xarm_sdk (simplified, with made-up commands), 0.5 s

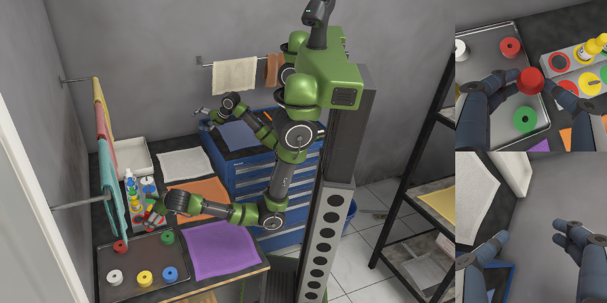R 538 -338 231, 91 -19 -37, 37 -8 93, 60, tips 0 -39 146, 12 38 147, -12 38 147. L 596 263 121, 63 8 -77, 12 -99 0, 29, tips 0 23 144, 12 -23 146, -12 -23 146. Base. Camera 134 1126 1104, 14 -81 -58, -99 -17 0
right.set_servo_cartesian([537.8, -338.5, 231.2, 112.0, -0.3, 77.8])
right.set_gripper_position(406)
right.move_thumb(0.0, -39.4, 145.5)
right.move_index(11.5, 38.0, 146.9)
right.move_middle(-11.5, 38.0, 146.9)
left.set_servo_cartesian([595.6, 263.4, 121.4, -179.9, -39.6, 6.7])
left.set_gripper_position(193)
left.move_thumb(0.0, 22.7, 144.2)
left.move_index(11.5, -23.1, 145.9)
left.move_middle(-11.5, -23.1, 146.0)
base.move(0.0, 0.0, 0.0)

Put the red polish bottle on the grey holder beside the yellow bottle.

right.set_servo_cartesian([538.0, -338.5, 231.1, 112.0, -0.3, 77.8])
right.set_gripper_position(402)
right.move_thumb(0.0, -39.2, 146.3)
right.move_index(11.5, 37.6, 146.8)
right.move_middle(-11.5, 37.6, 146.8)
left.set_servo_cartesian([665.7, 212.6, 118.9, -180.1, -39.8, 0.3])
left.set_gripper_position(92)
left.move_thumb(0.0, 12.4, 141.3)
left.move_index(11.5, -13.9, 143.6)
left.move_middle(-11.5, -14.8, 143.9)
base.move(0.1, 0.0, 0.0)
